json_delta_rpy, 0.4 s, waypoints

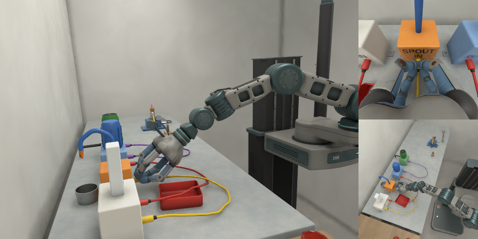R 45 -687 54, -7 -79 -61, -67 49 -56, 7, tips 0 -9 158, 10 0 159, 0 17 157, -16 0 157. Base. Camera 810 -819 391, -92 33 -21, 34 94 -6

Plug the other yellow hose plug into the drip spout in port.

{"arm": {"position": {"x": 0.0, "y": 4.3, "z": 0.4}, "rotation": {"roll": -1.4, "pitch": 0.2, "yaw": 0.0}, "grip": 0.00, "thumb": {"thumb_x": 0.0, "thumb_y": 7.2, "thumb_z": -3.8}, "index": {"index_x": -11.3, "index_y": 0.0, "index_z": -6.0}, "middle": {"middle_x": 0.0, "middle_y": -9.7, "middle_z": -3.7}, "ring": {"ring_x": 10.1, "ring_y": 0.0, "ring_z": -3.7}}}
